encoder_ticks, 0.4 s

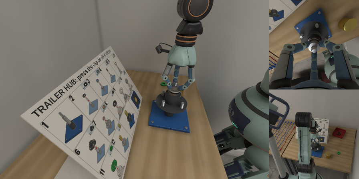R joints -9 8 128 -2 37 161, 345 53 164, 0 0 -100, -87 -49 0, 27, tips 0 -22 146, 19 11 146, -19 11 146. Torso joints 273. Base. Camera 412 484 418, 17 -81 -56, -98 -21 1
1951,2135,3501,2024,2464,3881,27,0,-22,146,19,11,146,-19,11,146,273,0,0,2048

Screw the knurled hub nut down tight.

1951,2134,3501,2024,2465,3948,37,0,-27,147,23,14,146,-24,14,146,273,0,0,2048
